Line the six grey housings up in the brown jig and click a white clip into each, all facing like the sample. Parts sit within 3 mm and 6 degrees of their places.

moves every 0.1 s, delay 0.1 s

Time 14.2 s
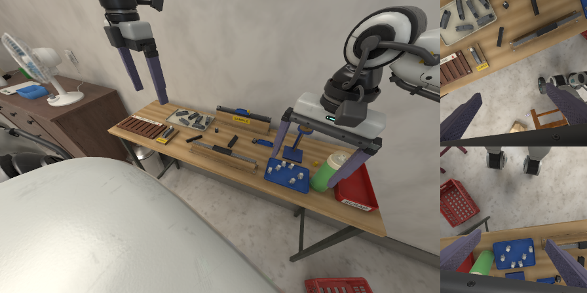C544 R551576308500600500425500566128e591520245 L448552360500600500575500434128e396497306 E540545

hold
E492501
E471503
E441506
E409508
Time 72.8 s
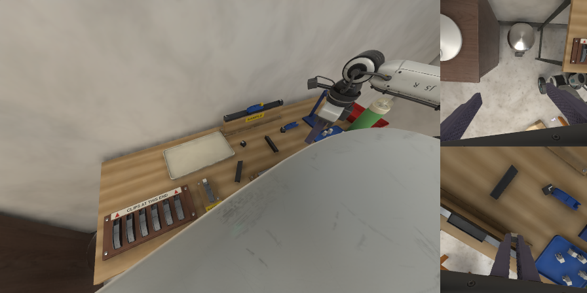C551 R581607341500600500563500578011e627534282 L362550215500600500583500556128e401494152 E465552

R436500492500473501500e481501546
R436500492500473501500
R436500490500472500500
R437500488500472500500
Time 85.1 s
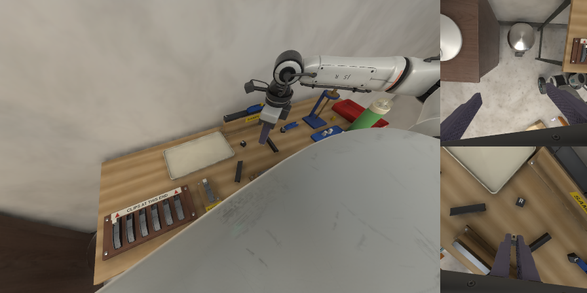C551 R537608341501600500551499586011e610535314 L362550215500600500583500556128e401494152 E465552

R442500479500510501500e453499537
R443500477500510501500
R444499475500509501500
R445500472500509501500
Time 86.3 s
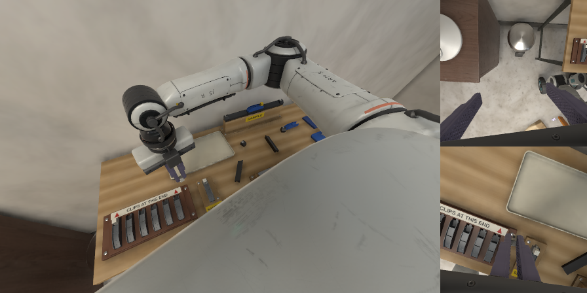C551 R465608302501600501582499558011e534537338 L362549215500600500583500556128e401494152 E465552

R449504462499509501500
R449507464499509501500
R451511468500509501500
R456514472500508501500
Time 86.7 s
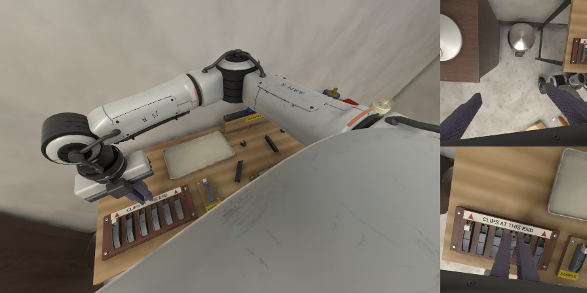C551 R443610286501600500589499546011e509539327 L362549215500600500583500556128e401494152 E465552

R467513481500505501500
R480510490500503501500
R491506497
R497502500
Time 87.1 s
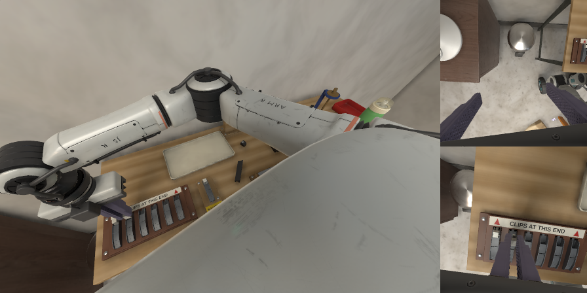C551 R431615279501600500592499539011e496542316 L362549215500600500583500556128e401494152 E465552

R499500500500500501500
hold
hold
R501500503
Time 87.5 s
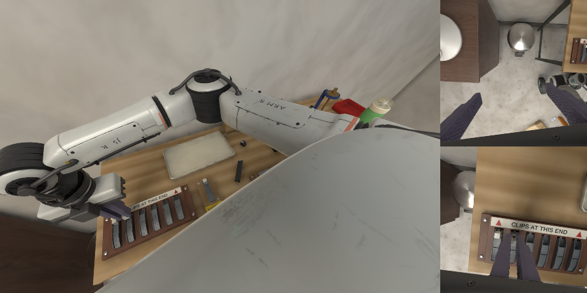C551 R430615279500600500592500539011e496542316 L362549215500600501583500556128e401494152 E465552

R501500504
R500501502
R500504501
R500508500
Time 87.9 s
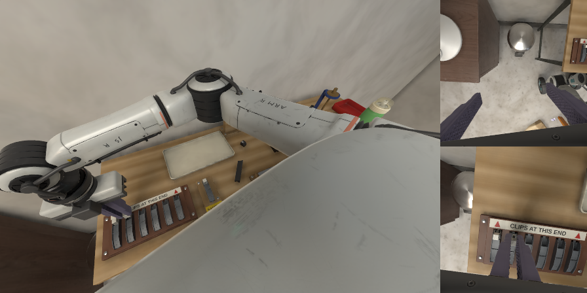C551 R430615279500600500592500539011e496543316 L362549215500600501583500556128e401494152 E465552

R500511500
R500514500
R500515500
R500514500
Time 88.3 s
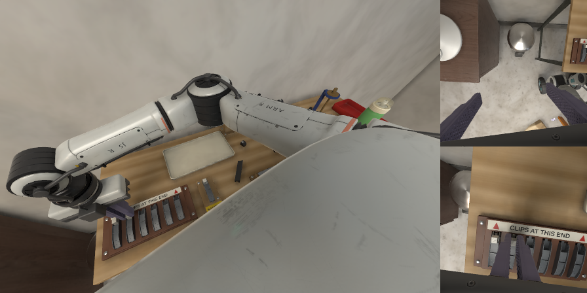C551 R430619280500600500592500539011e496545316 L362549215500600501583500556128e401494152 E465552

R500516500
hold
R501513501
R501505501
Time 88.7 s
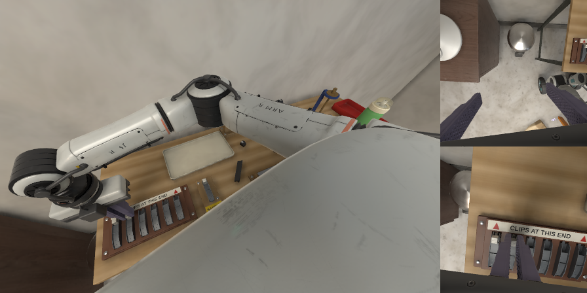C551 R430620280500600500592500539011e495545316 L362549215500600501583500556128e400494153 E465552

R500497500
R500495500
hold
hold
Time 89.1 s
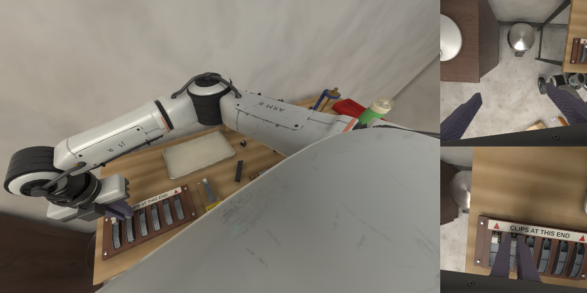C551 R430618280500600500592500539011e496544316 L362549215500600501583500556128e401494152 E465552

hold
R500502500
R500504500500500500513
R500504500
hold
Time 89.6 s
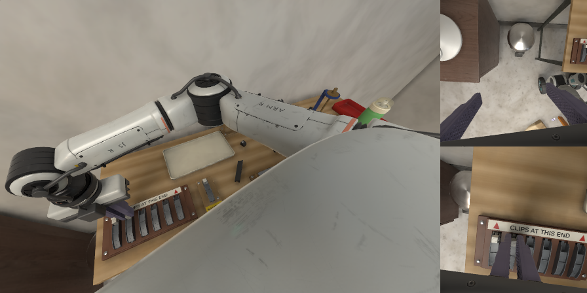C551 R430619280500600500592500539011e496545316 L362549215500600500583500556128e401494152 E465552

hold
hold
hold
R500499500
R500494500
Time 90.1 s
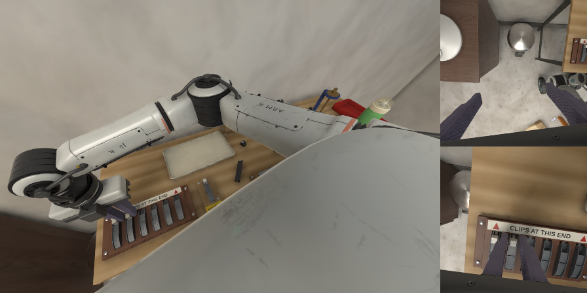C551 R430620280500600500592500539024e496545316 L362549215500600501583500556128e401494152 E465552

R500488501
R503483502500501500500
R509481505500502500500
R522485514500505500500
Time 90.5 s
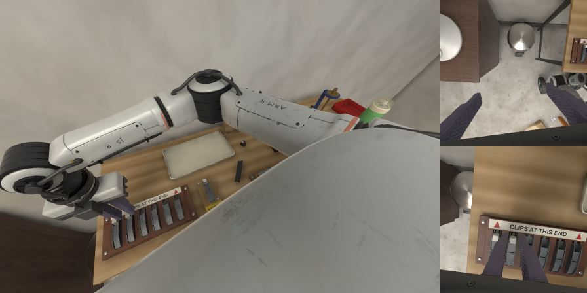C551 R431615280500600500592500539024e496542316 L362549215500600501583500556128e401494152 E465552

R534493522501508500500
R544498531501511500500
R550499537501512499500
R553500540501512499500
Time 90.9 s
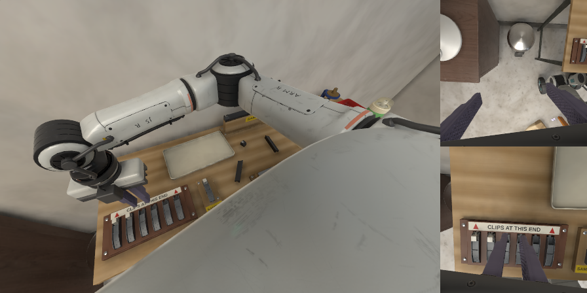C551 R444611289499600501596501528024e509540327 L362549215500600501583500556128e401494152 E465552

R553501540501512499500
R553501541501513499500e559495519
R552500541502513499500e560492514
R552500541502512499500
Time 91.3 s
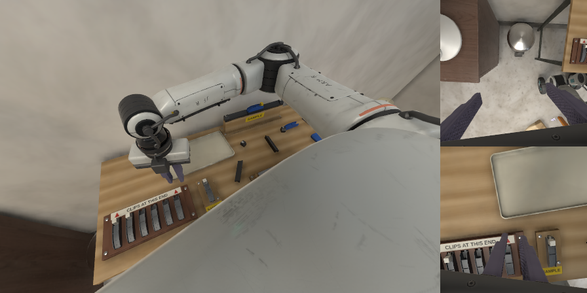C551 R467611306499600503600500509024e535539338 L362550215500600501583500556128e401494152 E465552

R553501540501512499500
R553500539501513499500
R554500536502513499500
R555500534502512499500
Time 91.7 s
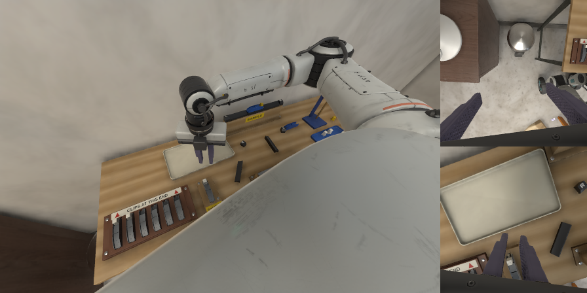C551 R491611323500600505600500490024e563538339 L362550215500600501583500556128e401494152 E465552

R555500533501512499500
R556500531501513498500
R558500528502513498500
R559500525502512499500
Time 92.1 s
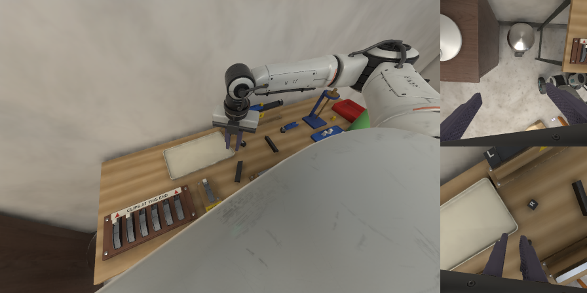C551 R515611338502600506596500471024e589537331 L362550215500600501583500556128e401494152 E465552

R559500523502512499500
R560500521502512499500
R561500519501513499500
R562500518501513498500
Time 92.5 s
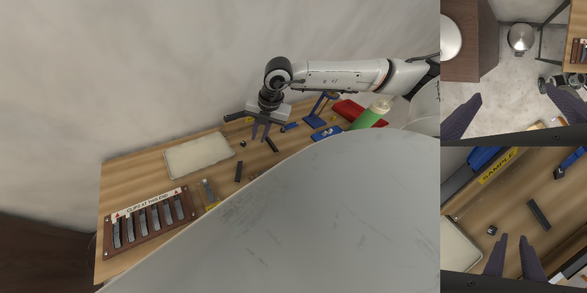C551 R541611348504600508589500454024e609536316 L362550215500600501583500556128e401494152 E465552

R563499516501512498500
R564499514501512499500e522500464 Le500500500
R564500513502513499500e519502466
R563500513502513498500e514501471
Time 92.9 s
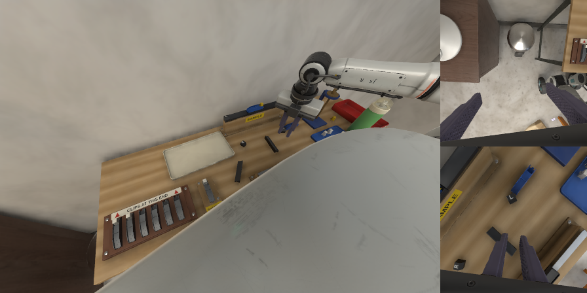C551 R569611355507599508578500438024e620534299 L362550215500600501583500556128e401494152 E465552

R564501512501512498500e510499477
R563503513501512498500e507499482
R563507514501512498500e505499488
R558512515501512498500e502500495
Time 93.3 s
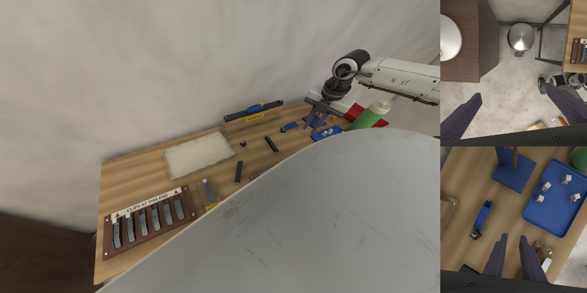C551 R597611360510599508565500424024e625534288 L362550215500600501583500556128e401494152 E465552

R551514514501511499500e501500501
R537512512501507499500e498500506
R522509509501504499500e499500505
R509505504501502499500e499501503
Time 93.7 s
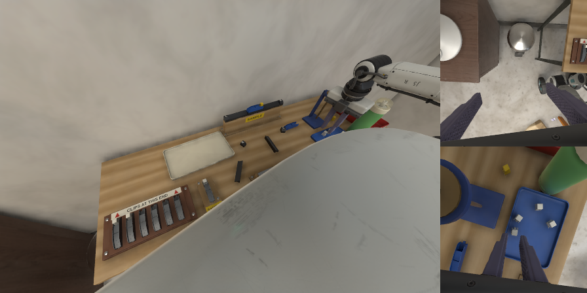C551 R619617365513599507553500415024e625534288 L362550215500600501583500556128e401494152 E465552

hold
hold
R500500501
hold
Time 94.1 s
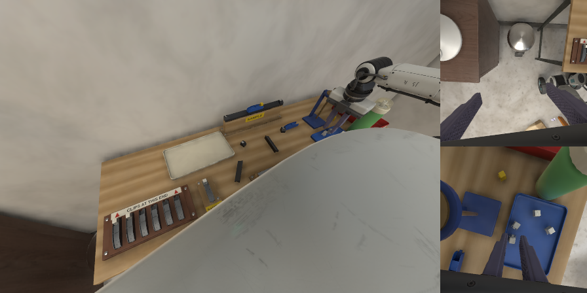C551 R622618366513599508551500414024e625534289 L362550215500600501583500556128e401494152 E465552

R499504501500501500500
R499509501
R499511501500501500500
R499510500
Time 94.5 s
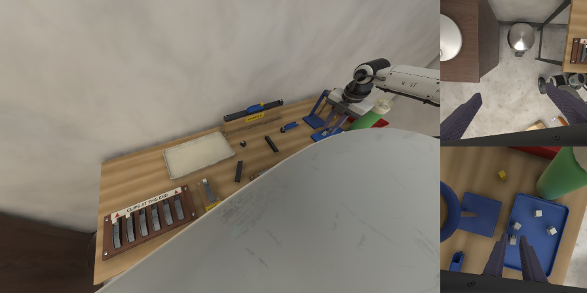C551 R622620367514599508551500414024e625534290 L362550215500600501583500556128e401494152 E465552

R500506500500501500476
hold
R500500500
hold
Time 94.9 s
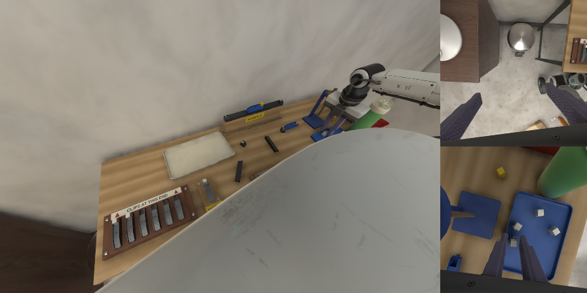C551 R622623367514599507549500413024e624534291 L362550215500600501583500556128e401494152 E465552

hold
hold
R500494500
R500485500
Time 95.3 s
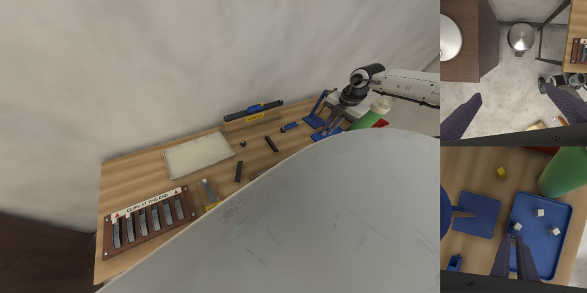C551 R622623367514599507549500413011e624534291 L362550215500600501583500556128e401494152 E465552

R498475499500499500500
R494467497500498500500
R483470494500496500500e504501492
R468482490500493500500e502502495
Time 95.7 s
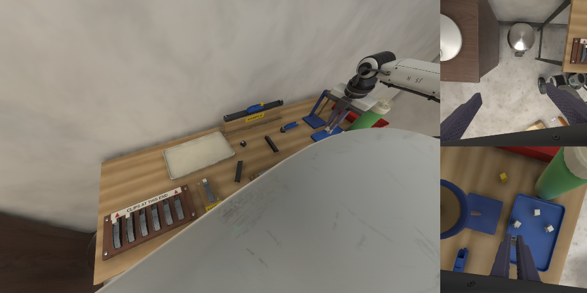C551 R620612366514599508551500414011e625534288 L362550215500600500583500556128e401494152 E465552

R453492487500491499500e500501499
R442498486499489500500e498500506
R436501486499487500500e496500513
R434501487499486501500e493500519
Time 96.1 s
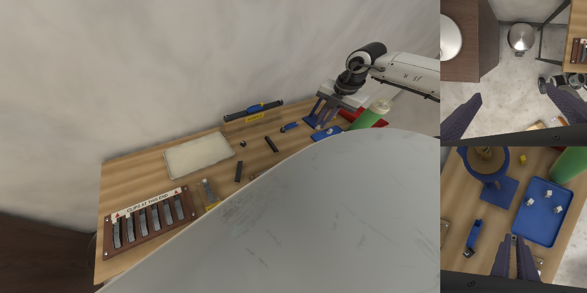C551 R601607362513599510562500421011e625534287 L362550215500600500583500556128e401494152 E465552

R434501487499486501500e490501524
R434501488499486501500
R434501487500486501500
R435501486500487501500
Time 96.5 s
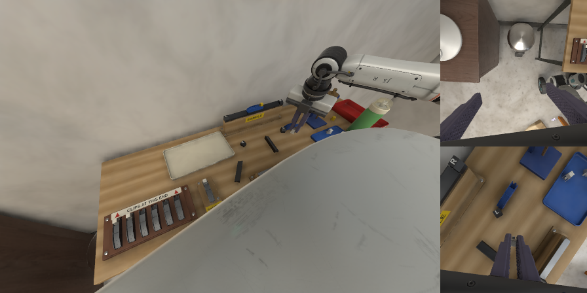C551 R572608356511599512577499436011e621535298 L362550215500600500583500556128e401495152 E465552

R436500484500487500500
R436500482499486500500
R437501480499486501500
R439501478499487501500e460501537
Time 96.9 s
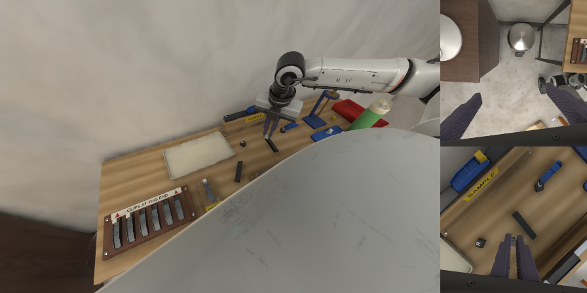C551 R544608349509599514589499453011e609535315 L362550215500600500583500556128e401494152 E465552

R440500475500487501500e454499535
R441500473500486501500
R442500470500486501500
R443500467499487501500
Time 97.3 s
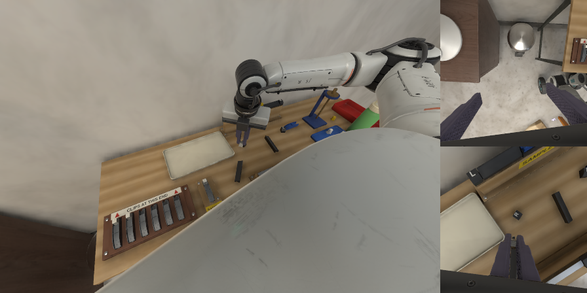C551 R517608339505599515596499473011e589536331 L362550215500600500583500556128e401494152 E465552

R444501464499487500500
R444500462500486500500e436501514
R445500460500486501500e434498507
R446500459500487501500
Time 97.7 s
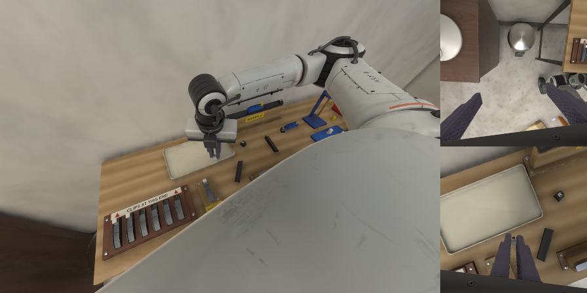C551 R493608323503599516600498493011e561537340 L362550215500600500583500556128e401494152 E465552

R447500458499486501500
R447500457499486501500
R447503457499486501500
R446506458500486501500
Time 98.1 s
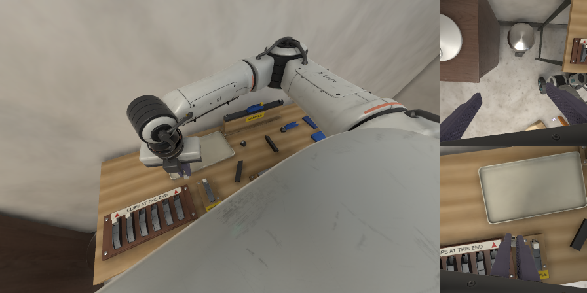C551 R469608305499599516599499513011e531538337 L362549215500600500583500556128e401494152 E465552

R447509461500487501500
R451513465500488501500
R460514473500490501500
R472512483500493501500
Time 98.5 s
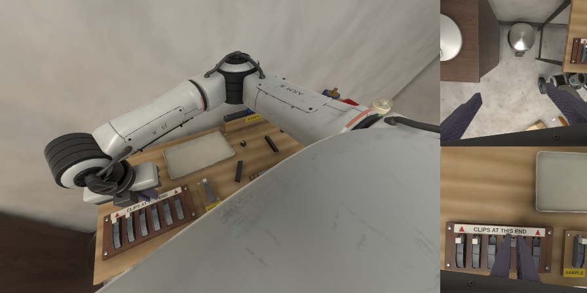C551 R446612288497599515595498532011e507540326 L362549215500600500583500556128e401494152 E465552

R484507492499496502500
R494503498
hold
hold
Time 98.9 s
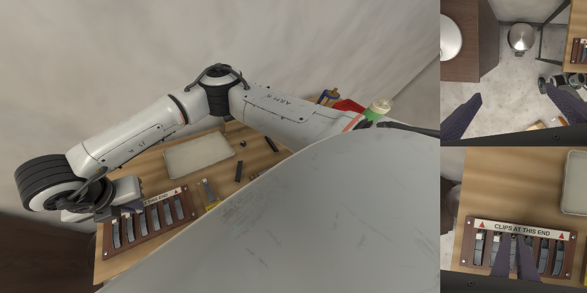C551 R438615283494599514592500539011e501542321 L362549215500600500583500556128e401494152 E465552

hold
R501501500
R501503500
R501507500
R500511500
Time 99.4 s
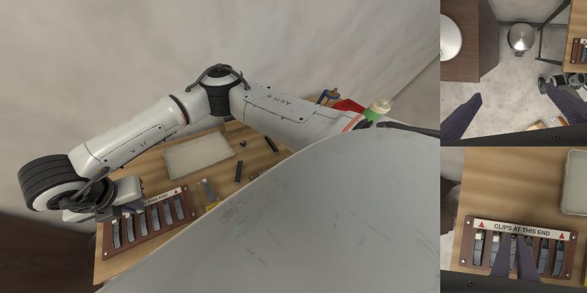C551 R438616283494599514592500539011e501543321 L362549215500600501583500556128e401494152 E465552

R500514501
R500515500501500499500
R500513500
R500515500
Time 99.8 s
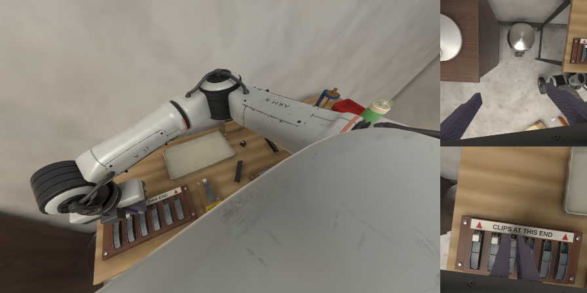C551 R438619284494599515592499539011e500545320 L362549215500600501583500556128e401494152 E465552

R501516500499500500500
R501514500
R501505500
R501497500
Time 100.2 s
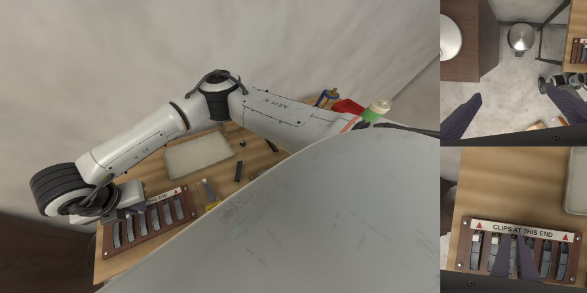C551 R438620284494599515592500539011e500545320 L362549215500600501583500556128e400494153 E465552

R501495500
R500496500
hold
hold
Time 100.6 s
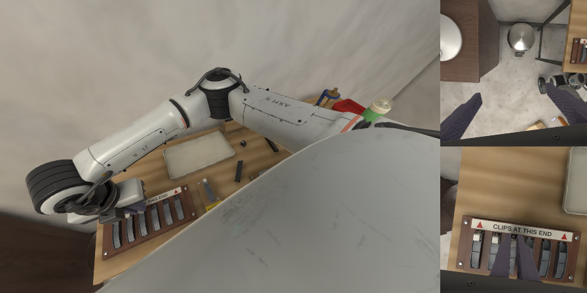C551 R438618283494599515592500539011e501544320 L362549215500600501583500556128e401494152 E465552

R500497500
R500493500
R500490500
R499490500499500500500
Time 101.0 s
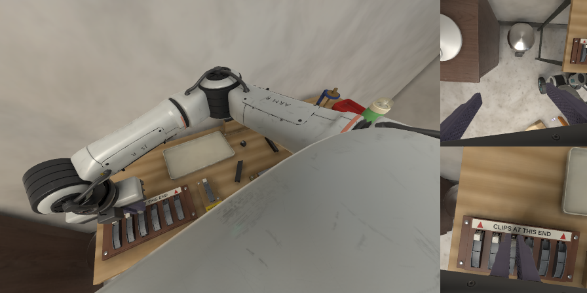C551 R438617283494599515592499539011e501543320 L362549215500600500583500556128e401494152 E465552

R499493500
hold
hold
hold
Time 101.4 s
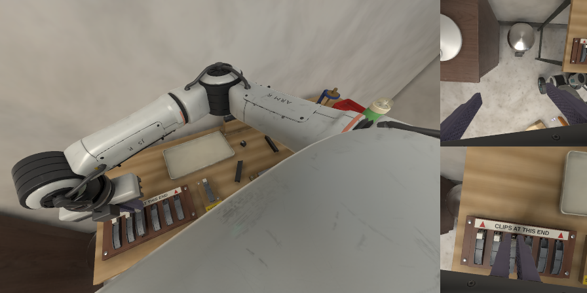C551 R438614283494599514592500539011e501542321 L362549215500600501583500556128e401494152 E465552

R501507500
R501513500
R500513500
R500510500
